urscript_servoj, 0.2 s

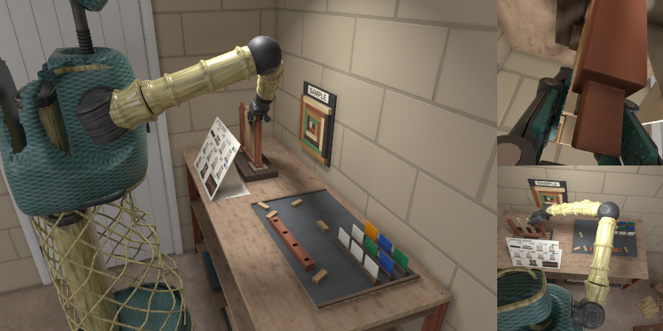R joints 110 12 54 94 -29 -20 129, 738 246 1091, 2 71 -70, -100 4 0, 27. Torso joints 784. Base. Camera 125 -1334 1670, 31 84 -44, 94 -35 -2
servoj([1.9253, 0.2073, 0.9461, 1.6488, -0.5143, -0.3405, 2.2537])
rq_move(193)
set_torso([0.784])
set_base([0.000, 0.000, 0.0000])

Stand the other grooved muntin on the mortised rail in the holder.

servoj([1.9246, 0.2079, 0.9456, 1.6498, -0.5149, -0.3389, 2.2529])
rq_move(159)
set_base([0.000, 0.000, -0.0002])
